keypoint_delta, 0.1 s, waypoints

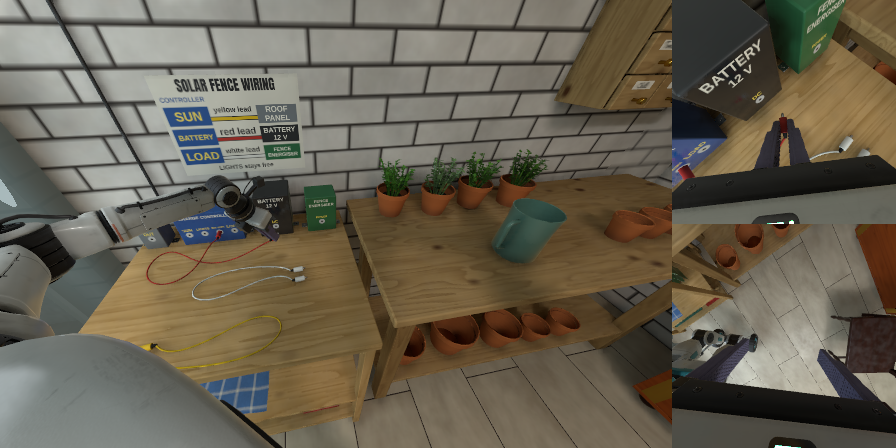R 558 232 -96, 0 100 0, 87 0 -50, 128. L -211 488 566, 20 89 42, 90 0 -43, 13. Base. Head 30 38. Camera 1354, 0 61 79, 100 0 0

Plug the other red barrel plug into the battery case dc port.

R500500500 L515499503460500521479500499 B500500500 E499500
